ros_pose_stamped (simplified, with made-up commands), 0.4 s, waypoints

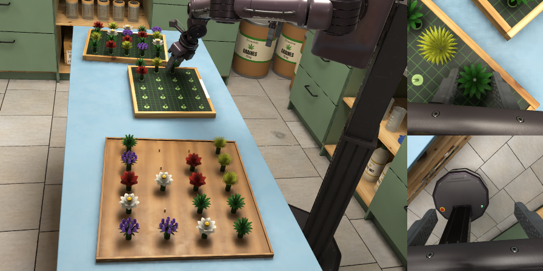R 308 -156 205, 0 0 -100, 0 -100 0, 110. L 632 26 54, 41 -10 -91, -24 -97 0, 45. Base. Camera -8 1368 780, 27 -77 -57, -90 -42 14
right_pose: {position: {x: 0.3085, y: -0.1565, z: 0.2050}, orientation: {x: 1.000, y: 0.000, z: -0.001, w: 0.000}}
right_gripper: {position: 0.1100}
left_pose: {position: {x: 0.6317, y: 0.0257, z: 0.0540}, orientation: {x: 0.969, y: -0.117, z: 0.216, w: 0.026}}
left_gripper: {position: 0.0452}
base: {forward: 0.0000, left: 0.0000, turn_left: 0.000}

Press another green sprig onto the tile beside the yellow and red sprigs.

right_pose: {position: {x: 0.3074, y: -0.1565, z: 0.2050}, orientation: {x: 1.000, y: 0.000, z: -0.001, w: 0.000}}
left_pose: {position: {x: 0.6310, y: 0.0255, z: 0.0589}, orientation: {x: 0.969, y: -0.117, z: 0.216, w: 0.024}}
left_gripper: {position: 0.0582}
base: {forward: -0.0001, left: 0.0001, turn_left: 0.000}
